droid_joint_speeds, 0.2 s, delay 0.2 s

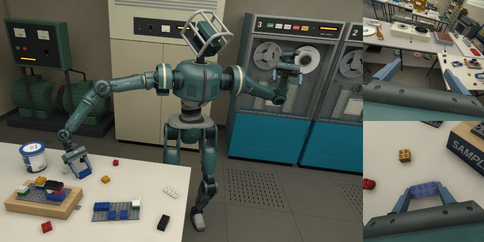R joints 42 84 -101 49 -1 60 -125, 302 -632 21, 45 43 -78, 69 -72 0, 63. L joints 3 68 63 129 -74 90 10, 330 356 513, 80 -42 -43, -45 -89 3, 110. Torso joints 453. Base. Camera 1333 -388 818, -87 20 -44, 19 98 7

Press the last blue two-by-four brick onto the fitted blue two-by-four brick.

[0.18, 0.26, 0.09, 0.35, -0.28, -0.13, 0.25, 0.52, 0.00, -0.01, 0.01, 0.00, 0.00, 0.01, 0.00, 0.00, 0.000, 0.000, 0.000, 0.00]
